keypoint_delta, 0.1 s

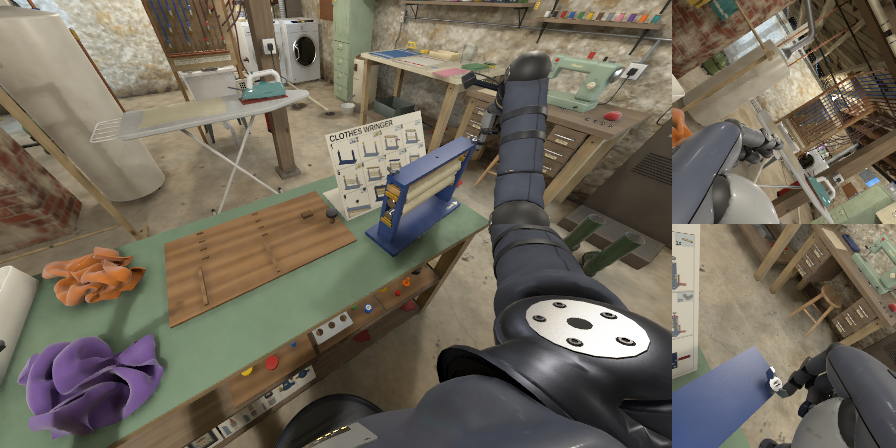R 425 309 637, 1 100 0, 48 -1 88, 27, tips 15 20 125, 14 81 126, 6 44 74, -10 41 66, -21 40 59. L -467 290 98, 36 -17 92, 93 4 -36, 96, tips 15 12 123, 21 -106 124, 4 -106 125, -13 -107 122, -28 -104 102. Base. Head -26 46. Camera 582, 0 72 70, 100 1 0

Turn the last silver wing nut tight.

R481500497506499511491500486t500500500i506463490m500500500r500500500l500500500 L501500500
